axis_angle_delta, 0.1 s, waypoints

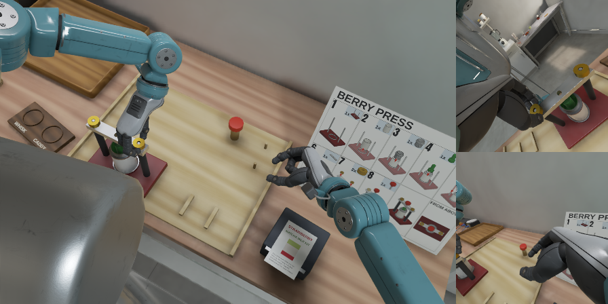R 468 -101 225, -15 73 -67, 98 19 0, 15, tips 15 25 125, 15 68 126, 7 44 74. L 396 203 181, 0 0 -100, 100 0 0, 20, tips 15 -28 124, 22 -63 126, 4 -64 125. Camera 50 -179 960, 47 21 -86, 49 -87 5

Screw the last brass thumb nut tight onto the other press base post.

right position: 0.0 0.0 0.0; rotation: 0.17 0.00 -0.99 0.7; gripper: 1.6; thumb: 0.0 0.0 0.0; index: 0.0 0.0 0.0; middle: -0.1 0.0 0.0
left position: 0.0 0.0 0.2; rotation: 0.10 -0.02 1.00 2.1; gripper: 0.7; thumb: 0.0 0.0 0.0; index: 0.0 0.0 0.0
